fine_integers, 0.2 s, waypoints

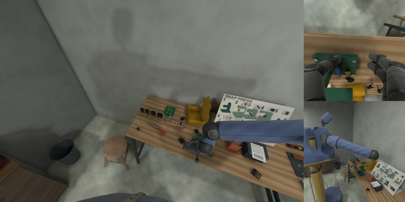R 538 -211 45, 34 -3 -94, 16 99 3, 78, tips 0 -50 177, 15 50 178, -15 50 178. Base. Camera 138 11 882, 70 15 -70, 20 -98 0
53751,-21088,4457,2323,27851,-25,7780,0,-5020,17664,1517,5009,17820,-1517,5010,17792,0,0,0

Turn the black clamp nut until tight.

54690,-25060,4408,2206,27955,-4,8003,0,-5249,17662,1517,5029,17823,-1517,5029,17795,-17,19,20
